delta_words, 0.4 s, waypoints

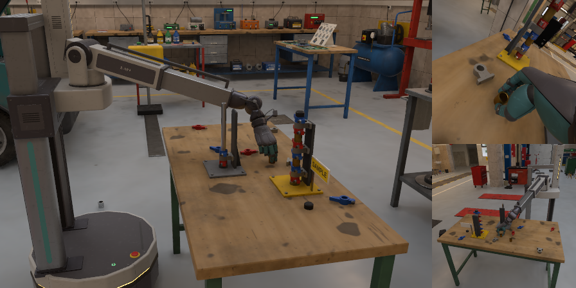R 232 614 1523, 17 98 5, 23 1 -97, 21, tips 15 29 123, 24 65 123, 6 66 123, -9 31 78, -18 33 70. Base. Camera 637, 0 34 94, 100 0 0

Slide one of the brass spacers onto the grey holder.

R up 7 close 17t502516493i499493498m499492496r500499495l502499495 B500500500
